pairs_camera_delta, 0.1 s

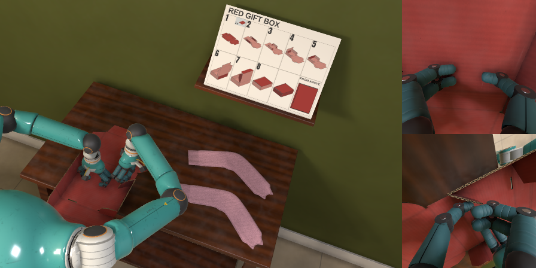R -297 178 1673, -29 77 57, -57 34 -75, 0, tips 0 0 146, 12 11 108, -12 12 108. L -421 188 1714, -11 66 75, -94 -30 12, 41, tips 0 29 129, 12 -29 130, -12 -29 131. Base. Camera 1455, 13 -66 -74

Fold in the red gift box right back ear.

R: position x=-2 y=-5 z=+6 rotation rx=-1.0 ry=+2.7 rz=+2.8 thumb thumb_x=+0 thumb_y=+0 thumb_z=+0 index index_x=+0 index_y=+1 index_z=+0 middle middle_x=+0 middle_y=+1 middle_z=+0 | L: position x=-2 y=+5 z=+5 rotation rx=+0.0 ry=-0.3 rz=+0.1 grip=+4 thumb thumb_x=+0 thumb_y=+1 thumb_z=+2 index index_x=+0 index_y=-4 index_z=+2 middle middle_x=+0 middle_y=+0 middle_z=+1 | base forward=+0 left=+0 turn_left=+0.0
